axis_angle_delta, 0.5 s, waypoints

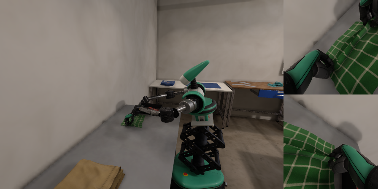R 652 74 14, 2 1 -100, 99 -13 2, 0, tips 15 47 120, 21 59 124, 4 58 123, -12 56 122, -28 57 109. L 626 292 15, 4 -1 -100, -99 12 -4, 0, tips 18 -47 120, 22 -60 125, 5 -58 125, -13 -55 122, -27 -56 110. Base. Camera 23 1377 681, 38 -88 -29, -92 -40 -1

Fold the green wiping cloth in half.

right position: 0.0 0.1 0.9; rotation: -0.33 0.94 0.00 0.7; thumb: 0.4 2.1 -1.1; index: -0.1 -1.7 -0.6; middle: 0.0 -0.6 -0.2; ring: 0.0 -0.1 0.0; little: 0.0 0.0 0.0
left position: -0.1 0.1 0.8; rotation: 0.27 0.96 -0.01 0.9; thumb: 0.1 -2.1 -1.1; index: -0.2 2.0 -0.8; middle: 0.0 0.9 -0.4; ring: 0.0 0.1 0.0; little: 0.0 0.1 0.0
base: 0.0 0.0 0.0
